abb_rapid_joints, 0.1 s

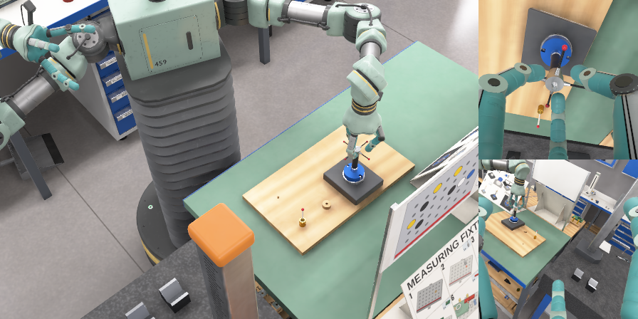R joints 53 59 42 142 -93 102 -79, 266 -255 483, 65 75 -7, 74 -65 -17, 142, tips 0 -82 147, 71 41 147, -71 41 147. L joints 93 53 -82 84 -133 124 55, 537 377 168, 0 0 -100, 38 93 0, 34, tips 0 24 147, 22 -13 146, -22 -13 147. Torso joints 397. Base. Camera 1440 -166 1370, -62 15 -77, 31 95 -7
T_ROB_R: MoveAbsJ [52.5,59.2,41.5,142.3,-93.5,102.2,-78.5], vmax, fine, tool0;
T_ROB_R: g_MoveTo 142.1;
T_ROB_R: Set_thumb [0.0,-81.8,146.7];
T_ROB_R: Set_index [70.7,40.8,146.7];
T_ROB_R: Set_middle [-70.7,40.8,146.7];
T_ROB_L: MoveAbsJ [92.9,53.0,-82.4,83.6,-133.1,124.5,54.9], vmax, fine, tool0;
T_ROB_L: g_MoveTo 33.7;
T_ROB_L: Set_thumb [0.0,24.4,146.9];
T_ROB_L: Set_index [21.7,-12.7,146.5];
T_ROB_L: Set_middle [-21.6,-12.7,146.6];
Set_torso [396.8];
Set_base [0.0,0.0,0.0];

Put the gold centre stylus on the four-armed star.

T_ROB_L: MoveAbsJ [94.4,51.3,-80.9,85.3,-134.8,126.3,63.1], vmax, fine, tool0;
T_ROB_L: g_MoveTo 32.9;
T_ROB_L: Set_thumb [0.0,24.5,146.3];
T_ROB_L: Set_index [21.0,-12.4,146.5];
T_ROB_L: Set_middle [-20.9,-12.5,146.6];
